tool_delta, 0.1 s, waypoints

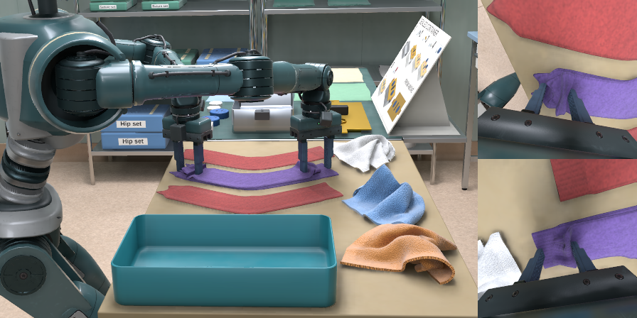R 165 555 1611, 0 100 0, -92 0 -39, 52. L -131 560 1630, 2 100 0, 85 -2 -53, 42. Base. Camera 576, -1 32 95, 100 3 0

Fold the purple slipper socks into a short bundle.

R500500500500500499500 L500504502501500501491 B500500500
